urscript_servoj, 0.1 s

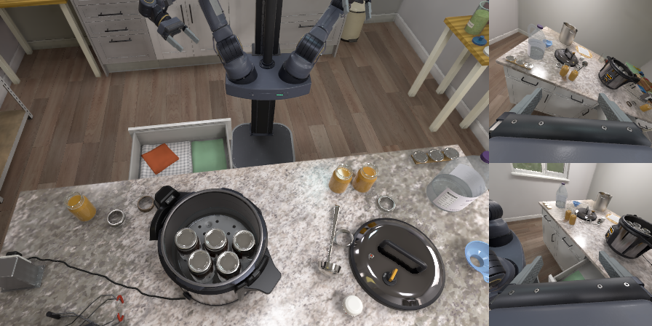R joints -15 -29 -47 97 25 91 73, 269 -363 394, 51 73 -45, 86 -43 27, 110. L joints -29 -67 5 110 -35 83 -149, 157 349 454, 90 2 -44, 20 -92 35, 110. Torso joints 583. Base. Camera 1404 -132 1168, -57 0 -82, 1 100 -1
servoj([-0.2695, -0.5015, -0.8259, 1.6852, 0.4362, 1.5883, 1.2813]) # right
rq_move(0) # right
servoj([-0.4978, -1.1687, 0.0938, 1.9200, -0.6088, 1.4417, -2.5973]) # left
rq_move(0) # left
set_torso([0.583])
set_base([0.000, 0.000, 0.0000])

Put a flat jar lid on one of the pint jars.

servoj([-0.2682, -0.5019, -0.8234, 1.6854, 0.4359, 1.5881, 1.2827]) # right
servoj([-0.4984, -1.1682, 0.0930, 1.9189, -0.6087, 1.4424, -2.5981]) # left
set_base([0.039, 0.041, 0.0769])
